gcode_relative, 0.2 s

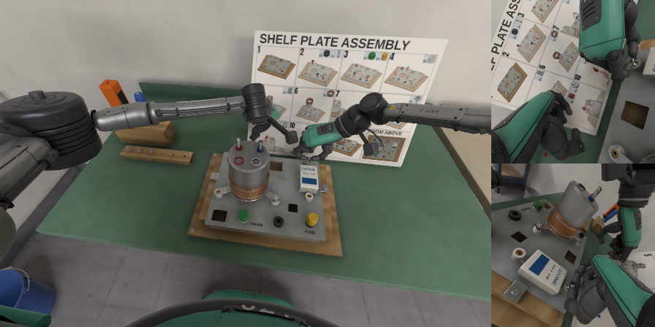R 526 -114 71, 5 4 -100, 0 100 4, 4, tips 18 33 107, 18 59 108, 6 44 66, -10 41 59, -22 41 53. L 579 38 114, 17 29 -94, -86 50 0, 16, tips 17 -25 106, 17 -69 107, 6 -43 74, -10 -40 66, -22 -39 60. Base. Head 8 48. Camera 104 12 559, 61 9 -78, 14 -99 -1

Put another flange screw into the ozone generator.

T1 G91 G1 X0.2 Y1.7 Z-0.6 A-2.1 B-0.1 C0.0 S0.0
